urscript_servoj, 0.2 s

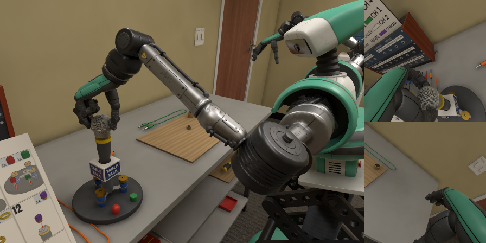R joints 62 118 -15 121 113 -74 21, 395 -376 300, 0 0 -100, 100 0 0, 96, tips 15 -12 123, 21 106 124, 4 106 125, -13 107 122, -28 104 102. L joints 71 91 -29 94 77 -84 25, 495 545 240, 0 -1 -100, -92 -39 0, 45, tips 15 -15 124, 24 -75 126, 7 -75 125, -10 -43 56, -22 -42 51. Torso joints 157. Base. Camera 21 890 496, 51 -76 -40, -82 -57 4
servoj([1.0866, 2.0670, -0.2700, 2.1180, 1.9752, -1.2914, 0.3720]) # right
rq_move(0) # right
set_thumb([0.015, -0.012, 0.123]) # right
set_index([0.021, 0.106, 0.124]) # right
set_middle([0.004, 0.106, 0.125]) # right
set_ring([-0.013, 0.107, 0.122]) # right
set_little([-0.028, 0.104, 0.102]) # right
servoj([1.2305, 1.5865, -0.5045, 1.6483, 1.3466, -1.4654, 0.4280]) # left
rq_move(136) # left
set_thumb([0.015, -0.015, 0.124]) # left
set_index([0.024, -0.075, 0.126]) # left
set_middle([0.007, -0.075, 0.125]) # left
set_ring([-0.010, -0.043, 0.056]) # left
set_little([-0.022, -0.042, 0.051]) # left
set_torso([0.157])
set_base([0.000, 0.000, 0.0000])

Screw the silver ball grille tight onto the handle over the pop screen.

servoj([1.2291, 1.5833, -0.5051, 1.6525, 1.3434, -1.4670, 0.4337]) # left
rq_move(176) # left
set_thumb([0.016, -0.030, 0.122]) # left
set_index([0.023, -0.066, 0.124]) # left
set_middle([0.006, -0.068, 0.123]) # left
set_little([-0.021, -0.041, 0.051]) # left
set_base([0.000, 0.000, -0.0001])
